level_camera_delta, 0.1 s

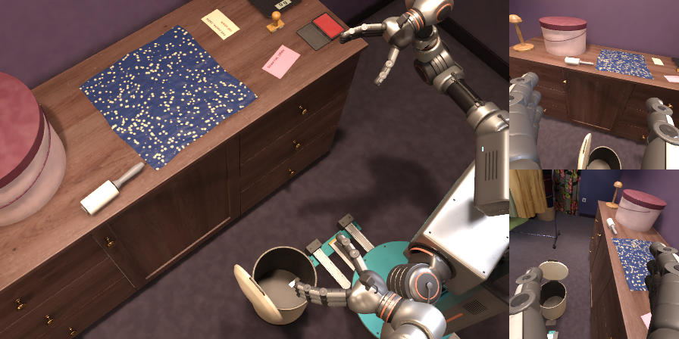R 308 1055 863, -80 32 -51, -59 -26 76, 126, tips 0 -75 145, 23 74 147, 0 74 147, -23 74 147. L 169 1065 302, -75 26 60, 62 0 78, 126, tips 0 76 145, 23 -74 147, 0 -74 147, -23 -74 147. Base. Camera 2230, 2 89 45, 100 -2 0

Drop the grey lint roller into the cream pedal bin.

R500500500500500500500 L500500500 B506499557
